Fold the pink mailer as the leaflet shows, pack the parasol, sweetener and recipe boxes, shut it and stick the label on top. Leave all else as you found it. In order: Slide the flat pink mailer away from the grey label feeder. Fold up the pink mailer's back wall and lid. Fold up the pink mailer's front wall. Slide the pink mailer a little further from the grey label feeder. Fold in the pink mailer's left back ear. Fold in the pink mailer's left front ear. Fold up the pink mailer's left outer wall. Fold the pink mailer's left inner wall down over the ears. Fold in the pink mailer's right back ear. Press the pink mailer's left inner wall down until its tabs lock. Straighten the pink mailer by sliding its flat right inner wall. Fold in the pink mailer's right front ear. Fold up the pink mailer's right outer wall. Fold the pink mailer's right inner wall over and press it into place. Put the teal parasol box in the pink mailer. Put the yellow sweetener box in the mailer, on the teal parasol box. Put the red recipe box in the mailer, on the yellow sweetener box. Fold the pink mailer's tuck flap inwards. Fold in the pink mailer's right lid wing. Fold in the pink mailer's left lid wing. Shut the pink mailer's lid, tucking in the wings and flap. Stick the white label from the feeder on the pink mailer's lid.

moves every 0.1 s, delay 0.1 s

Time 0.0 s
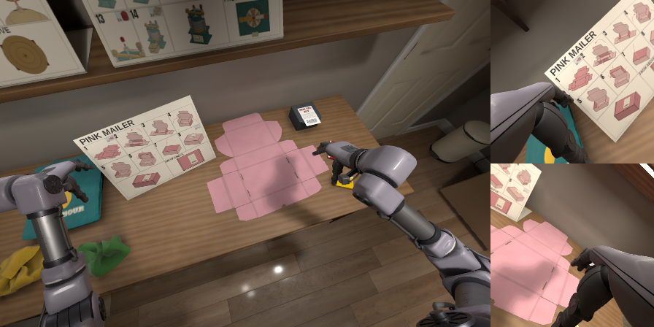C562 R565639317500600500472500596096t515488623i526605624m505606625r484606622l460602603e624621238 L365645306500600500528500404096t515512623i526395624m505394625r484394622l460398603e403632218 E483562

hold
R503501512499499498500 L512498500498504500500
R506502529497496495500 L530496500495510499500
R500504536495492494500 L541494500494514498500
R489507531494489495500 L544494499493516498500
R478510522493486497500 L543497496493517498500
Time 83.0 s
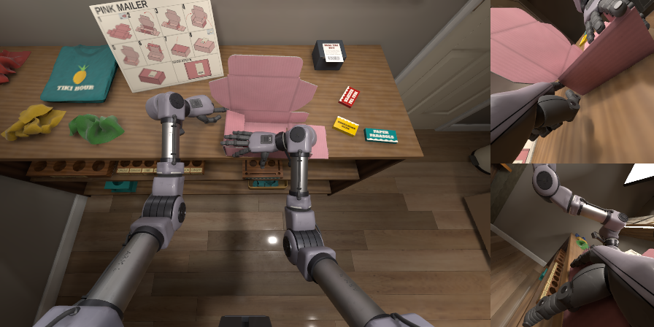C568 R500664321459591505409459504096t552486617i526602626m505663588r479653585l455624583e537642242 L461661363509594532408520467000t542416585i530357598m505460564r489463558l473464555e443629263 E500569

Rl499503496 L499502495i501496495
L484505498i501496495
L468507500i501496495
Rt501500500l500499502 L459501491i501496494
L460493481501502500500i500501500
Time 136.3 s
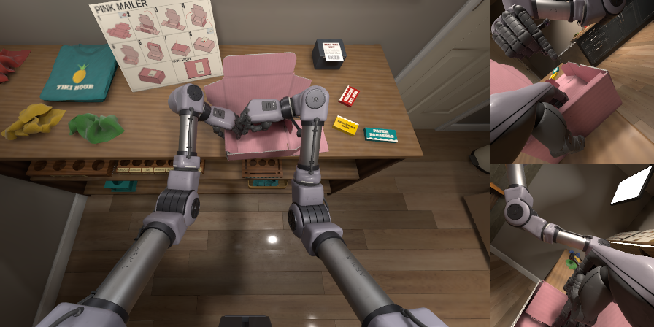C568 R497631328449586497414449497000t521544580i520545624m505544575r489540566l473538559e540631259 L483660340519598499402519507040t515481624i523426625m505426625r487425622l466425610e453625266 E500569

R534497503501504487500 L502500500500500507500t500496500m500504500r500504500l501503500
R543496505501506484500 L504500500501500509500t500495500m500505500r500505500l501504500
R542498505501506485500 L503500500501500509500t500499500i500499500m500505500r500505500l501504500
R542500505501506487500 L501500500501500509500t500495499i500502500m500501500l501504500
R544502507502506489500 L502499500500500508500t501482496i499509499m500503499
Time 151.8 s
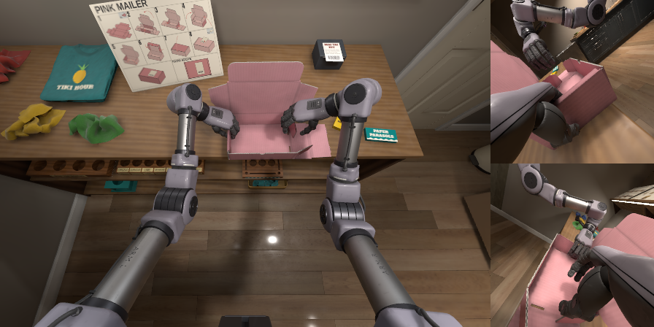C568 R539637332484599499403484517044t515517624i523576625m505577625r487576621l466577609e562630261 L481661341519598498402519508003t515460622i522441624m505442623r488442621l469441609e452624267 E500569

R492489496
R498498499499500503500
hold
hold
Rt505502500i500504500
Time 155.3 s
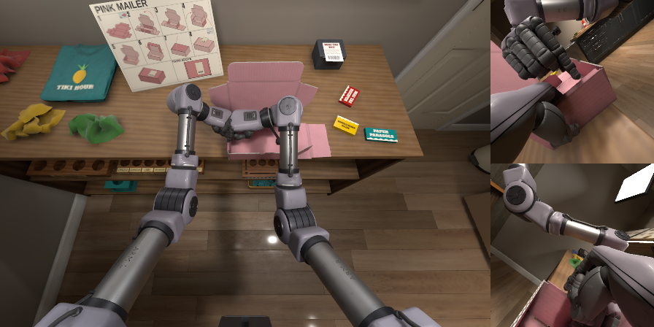C568 R483643327448585495415447496000t521544580i520547624m505544574r489540566l473537560e530631256 L481661341519598498402519508003t515460622i522441624m505442623r488442621l469441609e452624267 E500569

hold
hold
R501505500
R502508500i500499500
R503511499
R503514499
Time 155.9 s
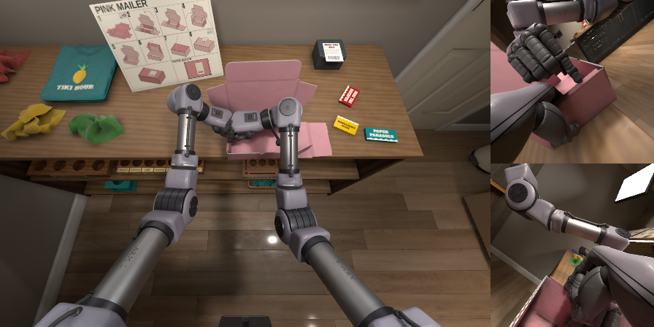C568 R484645327447585495415447496000t521544580i521549625m505544574r489540566l473537560e531632255 L481661340519598498402519508003t515460622i522441624m505442623r488442621l469441609e452624267 E500569

R503516498i500496499
R503518498
Ri499490497
R502515497i499484495
Ri498479494
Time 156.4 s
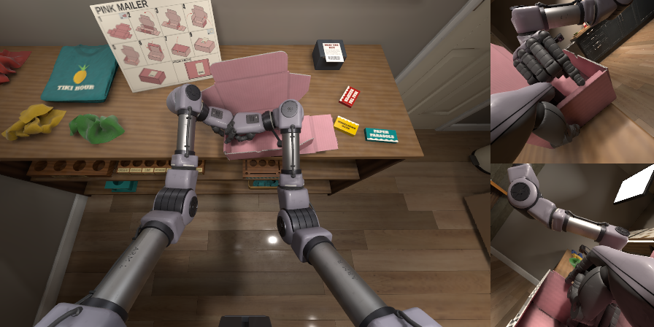C568 R485647328446584496416446496000t521544580i522563628m505544574r489540566l473537560e532633255 L481661340519598498402519508003t515461623i521442624m505443623r488443621l469441609e452625267 E500569

Ri498476493 L503502498t503478490i500512495r499501500
R503512497499500497500i498473492
Ri498474492
Ri498474491 Lr499502499
R505514497i498473490
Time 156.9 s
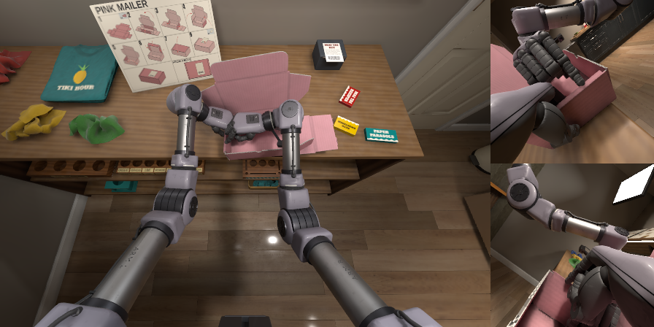C568 R485646328445583495417445496000t521544580i522560628m505544574r489540566l473537560e533633255 L481661340519598498402519508003t515461623i521442624m505443622r488443621l469441609e452625267 E500569

R507515497i498474490
R507516497i498474489
R506516497i498473489
R506516497i498471488
R506516497i498471487 Lt502480492r499502499
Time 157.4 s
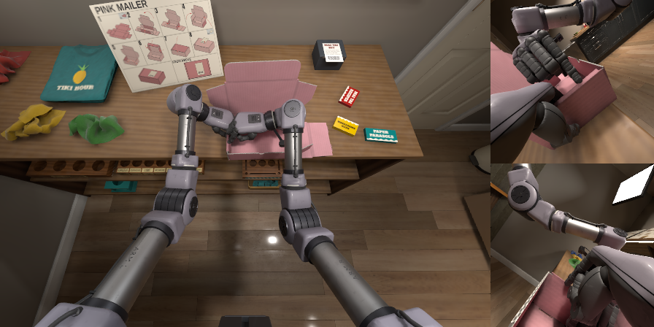C568 R486646328445583495417445496000t521544580i521556627m505544574r489540566l473537560e534633255 L481661340519598498402519508003t515460622i522441624m505442623r488443621l469441609e452625267 E500569

Ri498473488
Ri498472487
Ri498471487
Ri498470486
Ri498469485
hold
Ri497468484 Lt502485494i500511496m500510494r499502499
Ri497467483 Lt500495498i500504499m500504498r500501500
Lt500501500i500499500m500499500r500499500
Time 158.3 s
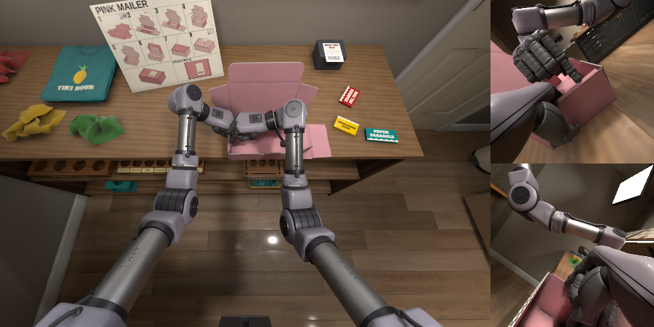C568 R487646328445583495417445496000t521544580i521555627m505544574r489540566l473537560e534633255 L481661340519598498402519508004t515460622i522440624m505441623r488442621l469441609e452625267 E500569

Ll500499500
Ri497467483 Lt500501500r500499500l500499500
Lt500501500i500500499m500500499r500499500l500498500
Lt500503500i500498500m500498500r500497500l499497500
Ri497467482 Lt500511501i501492500m500492500r499492500l498493500
Lt500515502i501488501m500488501r499490500l498490501
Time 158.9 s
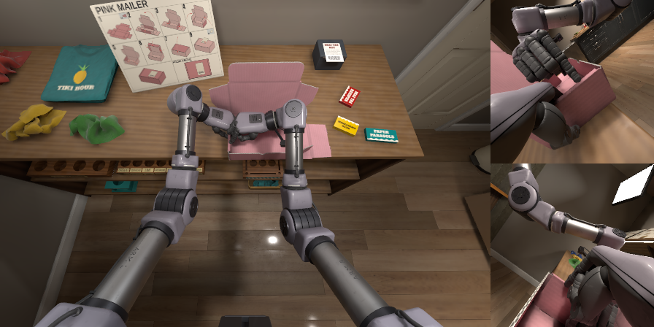C568 R487646328445583495417445496000t521544580i521554627m505544574r489540566l473537560e534633255 L481661340519598498402519508011t515463622i522437624m505438624r488438621l469437609e452625267 E500569

Lt500514501i501489500m500489501r499490500l498489501
Lt500509501i501494501m500494501r499493500
Ri497467482 Li500499501
Li500501500r500498500
Lt500501500i500501500
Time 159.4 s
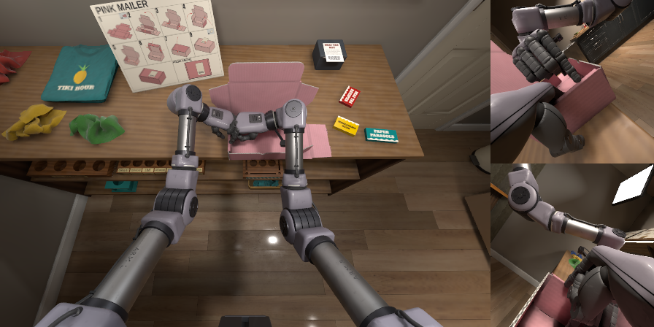C568 R487646328445583495417445496000t521544580i521554627m505544574r489540566l473537560e534633255 L481661340519598498402519508039t515480624i523425626m505426625r487426622l466425610e452625267 E500569

hold
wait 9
L503502497
hold
hold
Lt501500500
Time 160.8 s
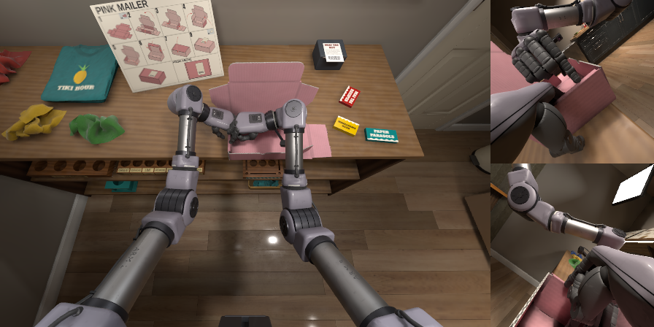C568 R487646328445583495417445496000t521544580i521554627m505544574r489540566l473537560e534633255 L481661340519598499402519508040t514481624i523426626m505426625r487425622l466425610e452625266 E500569

hold
hold
R502510497
R496500497
R497490498i497467481
R503484499i498476484
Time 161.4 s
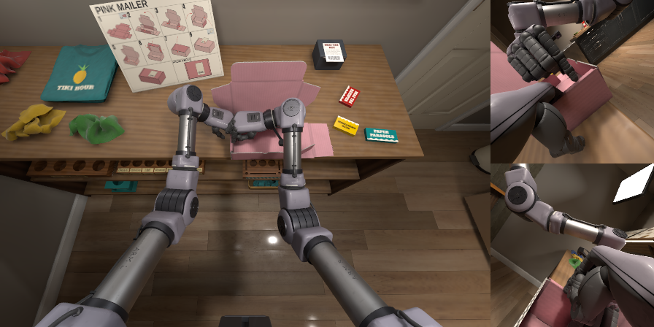C568 R485644327447584494416446496000t521543580i519536620m505544574r489540566l473537560e533632255 L482661340519598498402519508040t515481624i523425626m505426625r487425622l466425610e452625266 E500569

R510478501i500496498
R517478503i500506504 Lt502500501
R521481503i501507504
R521482503i500505502
R515488502i500503501
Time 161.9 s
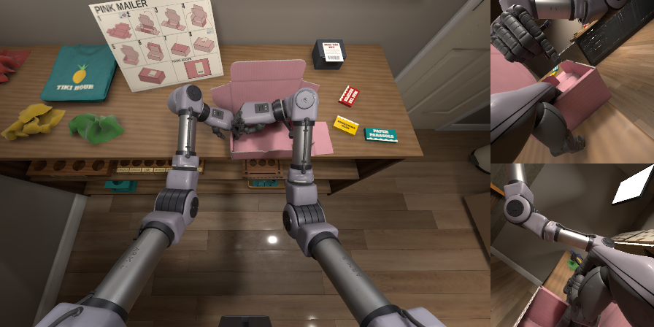C568 R493634328448585495415448496000t521543581i520542622m505544574r489540566l473537560e536631258 L482661340519598499402519508040t515481625i523426626m505426625r487425622l466425610e452625267 E500569

hold
Ri500502501
Lt501500500
R500501499
Ri500502501
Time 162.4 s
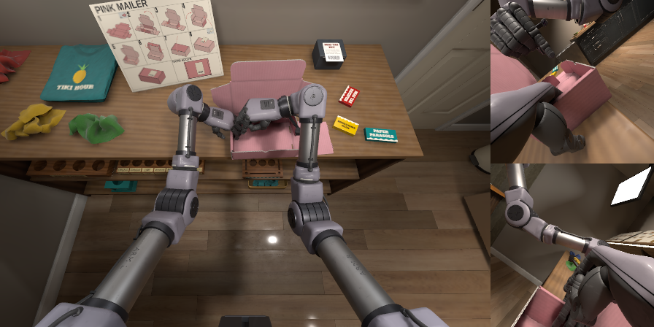C568 R495631329448585495415448496000t521543580i520545624m505544574r489540566l473537560e540630260 L482661340519598499402519508039t515480625i523426626m505426625r487425622l466425610e452625267 E500569

R505500499500501498500i500502501 L501502499t500497500i500503500m500502501r500502500l500501500
R521498500500503492500 L503502499t500494500i499506500m500504501r500505500l501504500
R536497501501506486500 L505502499m500505500
R543496502501507484500 L507501499t500494500i500499500m500506500r500505500l501504500
R543496501501508485500 L505501500t500494500i500497500m500506500r500505500l501504500
R544496499502509487500 L502500500t500495500i500498500m500506500r500505500l501505500
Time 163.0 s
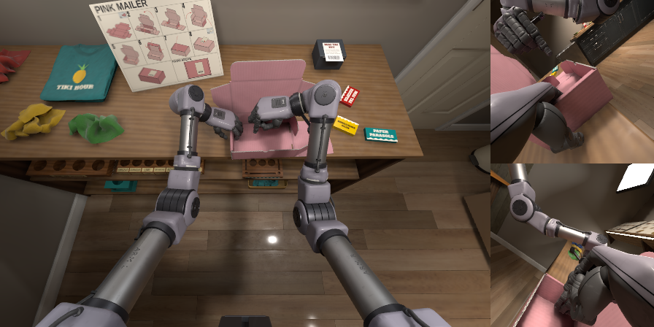C568 R508631329462592499408462502000t521544580i520547624m505544574r489540566l473537560e544630261 L483661340519598498402519508029t515475625i522430626m505431626r487431622l467429610e453625266 E500569

R546498497502510490500 Lt500495500m500506500r500505500l501505500
R547500491502510491500 Lt500494500m500506500r500505500l501506500
R548501485502509491500 Lt500495500m500506500r500505500l501506500
R546502482502508491500 Lt500494500m500506500r500505500l501506500
R540503484501507491500 Lt500494500m500506500r500505500l501506500
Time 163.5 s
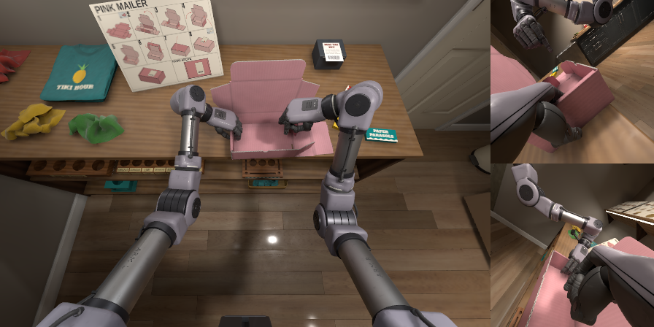C568 R533630326481598508404480518000t521544580i520547624m505544574r489540566l473537560e560634257 L484661340519598498402519508016t515466625i523428626m505441626r488439622l469438610e453625266 E500569

R523502490500504495500 Lt500497499i500502500m500502499r500502500
Lt501484494i499509498m500505497l500500499
L500501500500502500500t503472487i499515496m500508495
L500500500500505500500t504468483i499517495m500512494
L500500500500506500500t504472485i499510497m500514493r500506498
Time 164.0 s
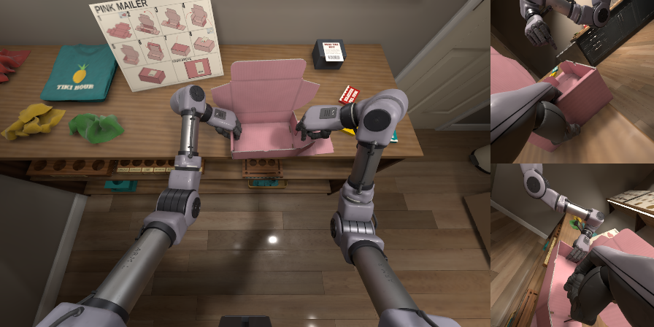C568 R544630322489599509404487524000t521544580i520547624m505544574r489540566l473537560e570636252 L484661340519598498402519509005t515459623i522437624m505441626r488442622l470442609e453624267 E500569

L500500500500505500500i499511497m500516493r500505498
L500500499500505500500t503473486i499512496m500516492
L500500499500505500500r500503499
L500500500
L500499500500502500500
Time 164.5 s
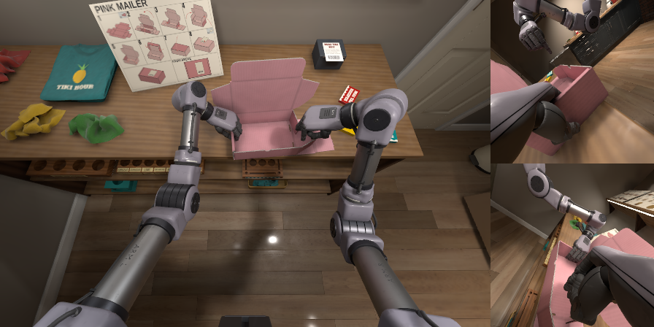C568 R544630322489599509404487524000t521544580i520547624m505544574r489540566l473537560e570636252 L484662339519598496404519519003t516458623i522437624m505442626r488445621l470442609e453621270 E500569

hold
L500500500
hold
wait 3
L499499501
L499499502
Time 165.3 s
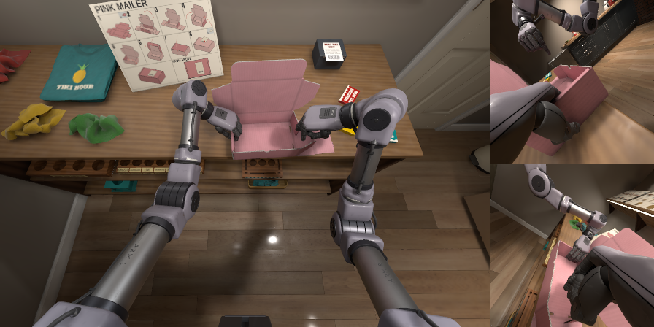C568 R544630322489599509404487524000t521544580i520547624m505544574r489540566l473537560e570636252 L484661339519598496404519520003t516458623i522437624m505442626r488445621l470442609e453621270 E500569

hold
hold
hold
R513506515498503497500
R526512530495506493500 Lt502473486i499513495
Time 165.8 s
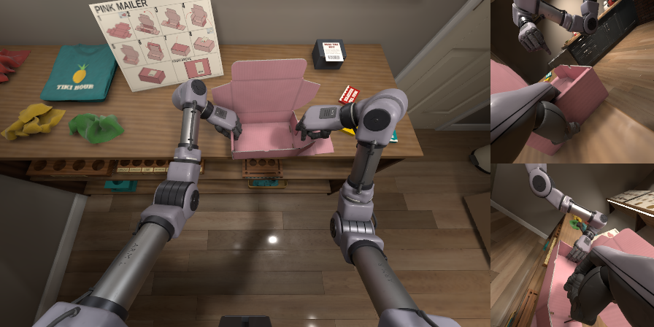C568 R546631324491599508404489525000t521544580i520547624m505544574r489540566l473537560e570635253 L484661340519598496404519520003t516458623i522437624m505442626r488445621l470442609e453620271 E500569

R532515538494507491500
R531515537494507490500
R530515536493506489500
R531515537492505488500
R530515538492505488500
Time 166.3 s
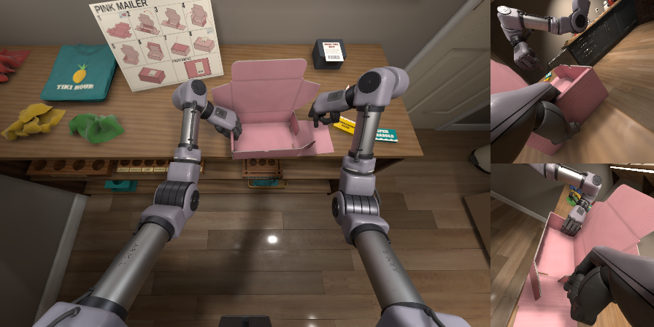C568 R563639342508600495407509536000t521544580i520547624m505544574r489540566l473537560e568622268 L484661340519598496404519520003t516458623i522437624m505442626r488445621l470442609e453620270 E500569

R529516537493505489500
R522520533495504492500 Lt502474487
R514525529498503494500
R507531525502502495500
R502537525506502496500 L499500500
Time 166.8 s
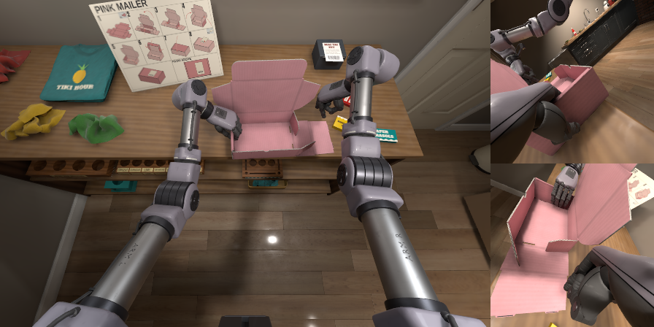C568 R573649357519597485412523540000t521544580i520547624m505544574r489540566l473537560e566604280 L484661340519598496404519520003t516458623i522437624m505442626r488445621l470442609e453620270 E500569

R500534520508502497500
R499522510
R499513502
R500510500502500500500
R500508499
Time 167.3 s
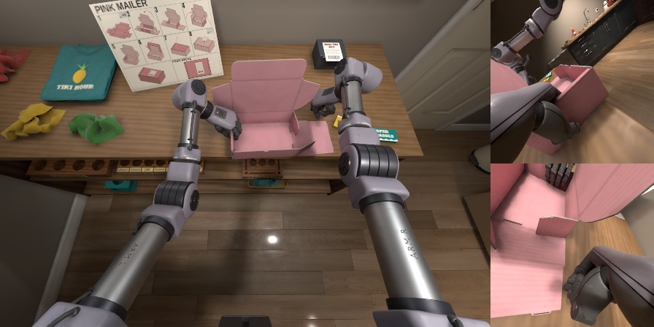C568 R574662363521597492413523544000t521544580i520547624m505544574r489540566l473537560e564596284 L483661340519598496404519520003t516458623i522437624m505442626r488445621l470442609e453620271 E500569

R500505497499499500500
R501503492496499500500
R502503486494498501500i500502501 Lt501474487m500516492
R502503481494499502500
R502503478496499501500i500503501
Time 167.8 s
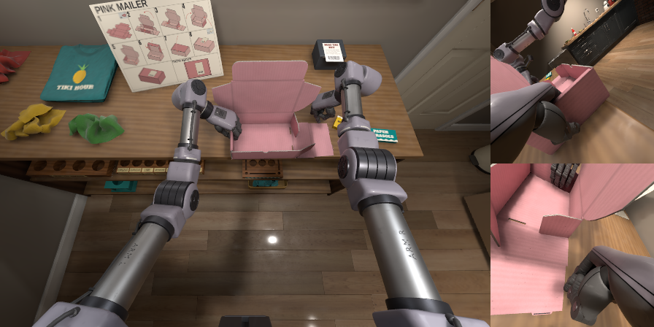C568 R574663359520597488412524541000t521544580i520545624m505544574r489540566l473537560e564598283 L483661340519598496404519520003t515458623i522438624m505442626r488444621l470442609e453620271 E500569

R502502477 L500500499
R502502478i500504501
R502502482
R501502487
R501495492
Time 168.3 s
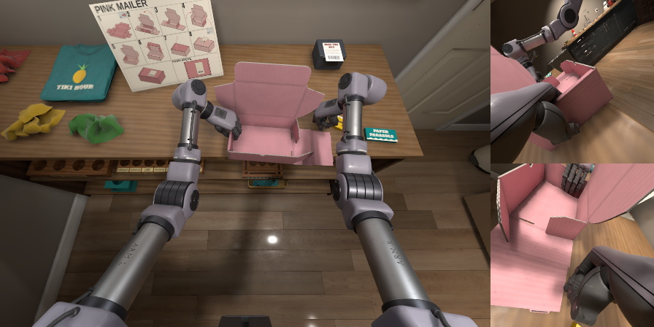C568 R575663350520597486412524540000t521544580i520545624m505544574r489540566l473537560e567615274 L483661340519598496404519520003t514459623i522439623m505442626r488442622l469441609e453620271 E500569

R502482496
R503470499i500505502 Li499510496r500506498
R503466501i500503501
R502474501i500501501
R501488500
